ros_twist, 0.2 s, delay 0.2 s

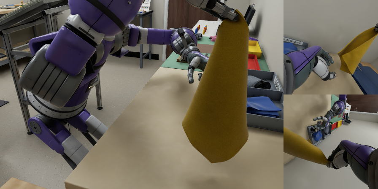R 551 -246 386, 88 -8 -48, -3 98 -21, 0, tips 13 40 125, 21 51 126, 6 49 125, -10 43 56. L 489 -69 161, -8 -90 -42, -100 9 0, 30, tips 15 -25 124, 24 -69 125, 6 -69 125, -10 -40 66. Base. Camera 544 -778 455, -30 84 -45, 94 33 0

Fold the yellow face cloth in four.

right_twist: {linear: {x: -0.015, y: 0.004, z: -0.004}, angular: {x: -0.01, y: 0.29, z: 0.31}}
right_gripper: {position: 0.000}
right_thumb: {thumb_x: 0.000, thumb_y: 0.000, thumb_z: 0.000}
right_index: {index_x: 0.000, index_y: 0.000, index_z: 0.000}
right_middle: {middle_x: 0.000, middle_y: 0.000, middle_z: 0.000}
right_ring: {ring_x: 0.000, ring_y: 0.000, ring_z: 0.000}
left_twist: {linear: {x: 0.000, y: 0.000, z: 0.000}, angular: {x: 0.00, y: 0.00, z: 0.00}}
left_gripper: {position: 0.030}
left_thumb: {thumb_x: 0.000, thumb_y: 0.000, thumb_z: 0.000}
left_index: {index_x: 0.000, index_y: 0.000, index_z: 0.000}
left_middle: {middle_x: 0.000, middle_y: 0.000, middle_z: 0.000}
left_ring: {ring_x: 0.000, ring_y: 0.000, ring_z: 0.000}
cmd_vel: {linear: {x: 0.000, y: 0.000}, angular: {z: 0.00}}
